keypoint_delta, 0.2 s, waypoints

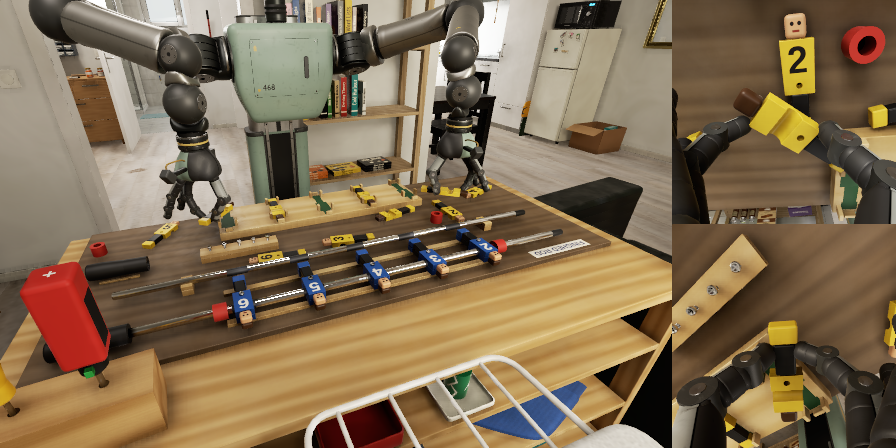R -285 343 695, 1 100 -1, -97 1 26, 13, tips 0 -16 145, 23 87 141, 0 15 146, -23 87 141. L 290 353 849, 1 100 0, -99 1 -17, 53, tips 0 37 145, 23 -86 142, 0 -34 146, -23 -84 142. Base. Camera 424, -1 47 88, 100 2 0

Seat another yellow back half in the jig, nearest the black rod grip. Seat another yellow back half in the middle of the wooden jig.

R500499515483500495516499503t500508497i500494504m500487495r500494504 L447498497513499512485500490t500489498i500503502m500516497r500505502 B500500500
